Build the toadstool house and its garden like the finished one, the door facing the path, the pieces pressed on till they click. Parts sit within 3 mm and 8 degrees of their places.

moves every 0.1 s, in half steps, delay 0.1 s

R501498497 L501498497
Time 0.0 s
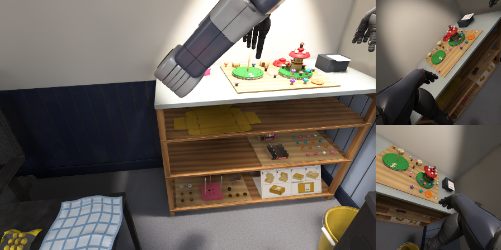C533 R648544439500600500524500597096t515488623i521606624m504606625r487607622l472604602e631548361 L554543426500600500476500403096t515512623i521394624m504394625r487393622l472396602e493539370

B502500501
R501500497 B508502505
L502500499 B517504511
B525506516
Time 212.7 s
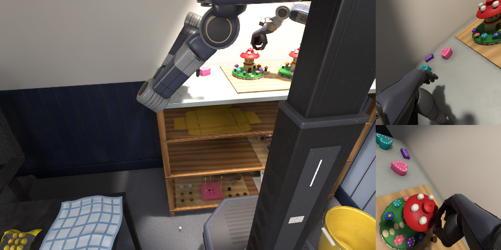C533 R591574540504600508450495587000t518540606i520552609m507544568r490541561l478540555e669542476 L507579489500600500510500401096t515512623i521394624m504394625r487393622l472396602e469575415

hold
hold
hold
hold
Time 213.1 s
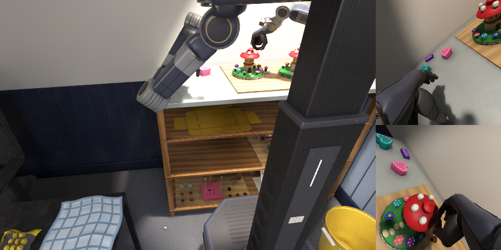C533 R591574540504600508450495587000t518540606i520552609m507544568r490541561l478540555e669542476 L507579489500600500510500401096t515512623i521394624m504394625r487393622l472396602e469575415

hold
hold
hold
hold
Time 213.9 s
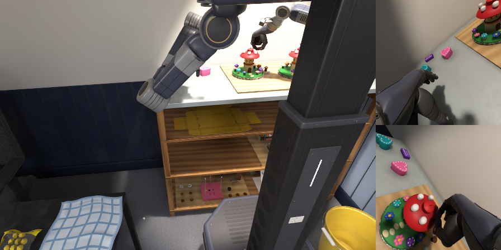C533 R591574540504600508450495587000t518540606i520552609m507544568r490541561l478540555e669542476 L507579489500600500510500401096t515512623i521394624m504394625r487393622l472396602e469575415

hold
hold
hold
hold
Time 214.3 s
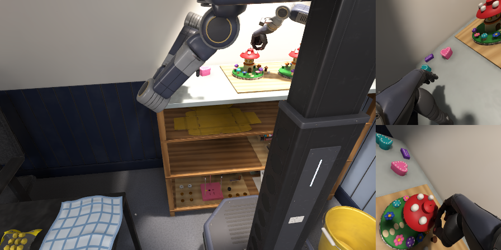C533 R591574540504600508450495587000t518540606i520552609m507544568r490541561l478540555e669542476 L507579489500600500510500401096t515512623i521394624m504394625r487393622l472396602e469575415

hold
hold
hold
hold
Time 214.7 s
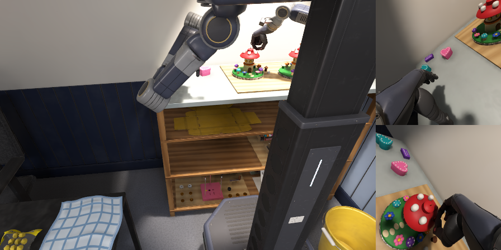C533 R591574540504600508450495587000t518540606i520552609m507544568r490541561l478540555e669542476 L507579489500600500510500401096t515512623i521394624m504394625r487393622l472396602e469575415

hold
hold
hold
hold
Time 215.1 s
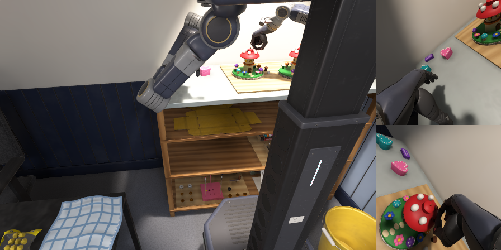C533 R591574540504600508450495587000t518540606i520552609m507544568r490541561l478540555e669542476 L507579489500600500510500401096t515512623i521394624m504394625r487393622l472396602e469575415

hold
hold
hold
hold
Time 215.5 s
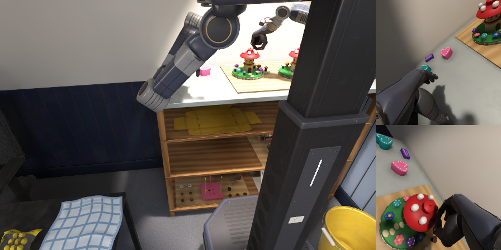C533 R591574540504600508450495587000t518540606i520552609m507544568r490541561l478540555e669542476 L507579489500600500510500401096t515512623i521394624m504394625r487393622l472396602e469575415

hold
hold
hold
hold
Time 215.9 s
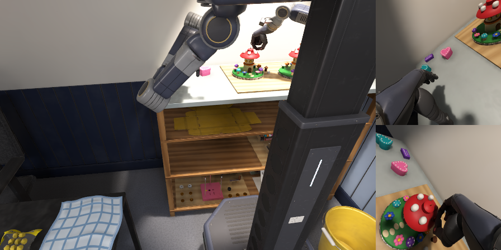C533 R591574540504600508450495587000t518540606i520552609m507544568r490541561l478540555e669542476 L507579489500600500510500401096t515512623i521394624m504394625r487393622l472396602e469575415

hold
hold
hold
hold
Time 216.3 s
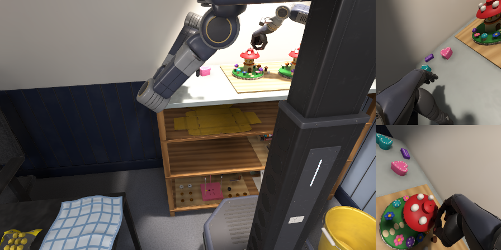C533 R591574540504600508450495587000t518540606i520552609m507544568r490541561l478540555e669542476 L507579489500600500510500401096t515512623i521394624m504394625r487393622l472396602e469575415

hold
hold
hold
hold
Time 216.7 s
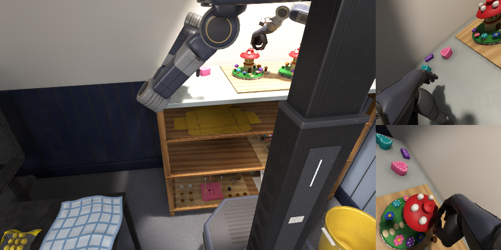C533 R591574540504600508450495587000t518540606i520552609m507544568r490541561l478540555e669542476 L507579489500600500510500401096t515512623i521394624m504394625r487393622l472396602e469575415

hold
hold
hold
hold
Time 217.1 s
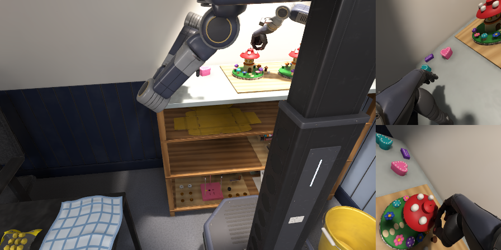C533 R591574540504600508450495587000t518540606i520552609m507544568r490541561l478540555e669542476 L507579489500600500510500401096t515512623i521394624m504394625r487393622l472396602e469575415

hold
hold
R501490497i500497498
R505484497t500497500i500502499m500500502r500499501l501499501
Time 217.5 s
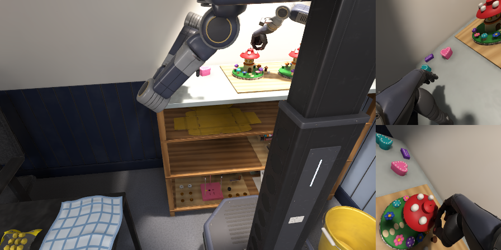C533 R591574540504600508450495587000t518540606i520551608m507544568r490541561l478540555e669542476 L507579489500600500510500401096t515512623i521394624m504394625r487393622l472396602e469575415

R517490496501500497500t500491501i499511500m500500504r500498503l500500502
R529504497501498494500t500488501i498515500m500500502r500499505l500500503
R546528497500498493500m499500504l500500502
R557550496500498493500
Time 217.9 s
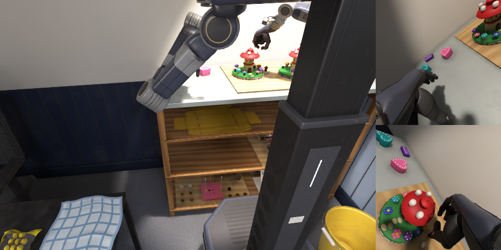C533 R596573540507599508449496586008t517531607i518563608m507544571r490540564l478540558e671542475 L507579489500600500510500401096t515512623i521394624m504394625r487393622l472396602e469575415

R560564497502496492500t500498500l500499501e531524460
R556572494502498492500t500499499m500500501
R544574495500498493500l501500501
R531568496501498494500l501500501
